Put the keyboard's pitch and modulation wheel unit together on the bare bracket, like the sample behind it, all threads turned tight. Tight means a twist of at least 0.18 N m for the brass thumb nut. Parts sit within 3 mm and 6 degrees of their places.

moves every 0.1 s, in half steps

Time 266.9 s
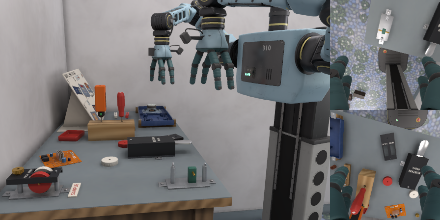C512 R496526518500600500538500408111t519434631i519566631m481566631r481434631e536454582 L530519430500600500462500592112t519566631i519434631m481434631r481566631e584477377

R502498500 L502500500
B500499495
B500496482
B499491465
B499488450
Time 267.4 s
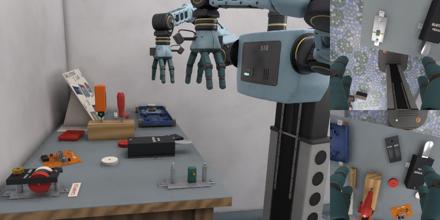C512 R497526527500600500532500405111t519434631i519566631m481566631r481434631e540454587 L525519436500600500468500595112t519566631i519434631m481434631r481566631e578477381

B498485439
B498484433
R504500502 B498483432
B498485437
L504498496 B499487447
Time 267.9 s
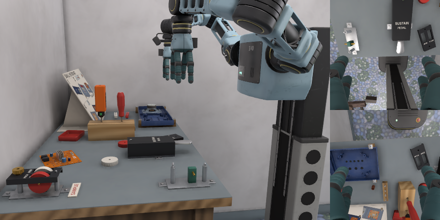C512 R506526562500600500509500400111t519434631i519566631m481566631r481434631e562454609 L512519468500600499491501600112t519566631i519434631m481434631r481566631e550477399

B499491462
B499495479
hold
L503500493
hold
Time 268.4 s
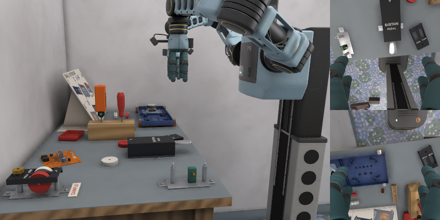C512 R510526569500600500503500400111t519434631i519566631m481566631r481434631e569454614 L510519474500600500497500600112t519566631i519434631m481434631r481566631e542477406

hold
hold
hold
hold
hold
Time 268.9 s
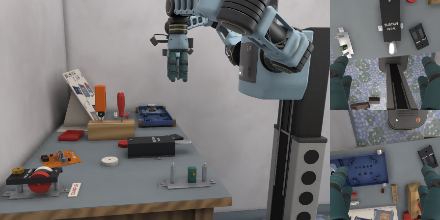C512 R510526569500600500503500400111t519434631i519566631m481566631r481434631e569454614 L510519474500600499497501600112t519566631i519434631m481434631r481566631e542477406

L482520491508510509500t500494500i500506500m500506500r500494500
L459544484513520516500t500488500i500512500m500512500r500488500
L435570474520530525500t500488500i500512500m500512500r500488500
L420584469524536533500t500489500i500511500m500511500r500489500
L411592464528542536500t500489500i500511500m500511500r500489500
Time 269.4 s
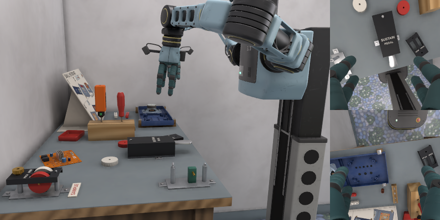C512 R509526569500600500503500400111t519434631i519566631m481566631r481434631e569454614 L499530471488599512514490599088t519552631i519447631m481447631r481553631e545484401

L407596463529544540500t500490500i500511500m500511500r500489500
L402594461527544542500i500512501m500512501r500488501
L398592462526542544500i500503500m500503500r500497500
L394588461524540547500t500493500i500510500m500510500r500490500e525552478
L392584459522538547500t500481498i500527496m500527496r500473496
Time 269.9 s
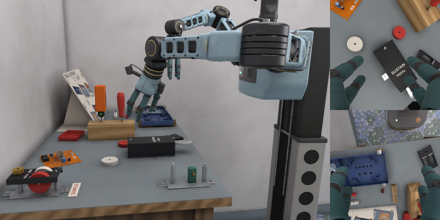C512 R510526569500600500503500400111t519434631i519566631m481566631r481434631e569454614 L478548465470588536546480586064t519540631i519460632m481460632r481540632e551497393

L390582459520538549500t500495499i500508499m500508499r500492499
L392580459521536551500t500506500i500492500m500492500r500508500
L398584460519534554500
L409588464517532556500i500488500m500488500r500512500
L437594472515528552500
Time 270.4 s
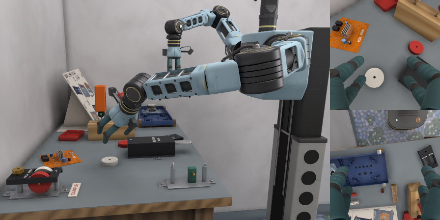C512 R509526569500600500503500400111t519434631i519566631m481566631r481434631e569454614 L457565458455569558572489568068t519542631i519458631m481458631r481542631e550509394

L465592482512520547500
L486568488507512533500
L497538494
hold
hold
